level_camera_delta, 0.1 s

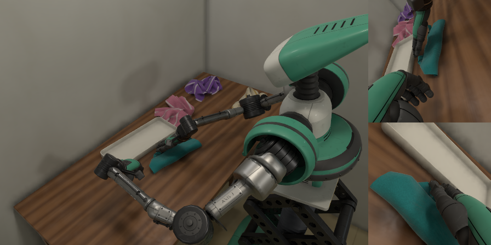R -71 909 899, 13 99 -9, -75 16 64, 30, tips 55 104 74, 27 143 97, 5 153 102, -18 145 97, -40 123 85. L -214 842 705, -1 100 2, -33 1 -94, 51, tips 14 -14 124, 21 -79 125, 4 -80 126, -13 -80 122, -28 -82 109. Base. Camera 1708, -2 62 78, 100 4 0

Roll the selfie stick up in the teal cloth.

R499501500497500496501t500500500i500500500m500500500r500500500l499499500 L500500500500500500501t500501500i500500500m500500500r500500500l500500500 B500500500
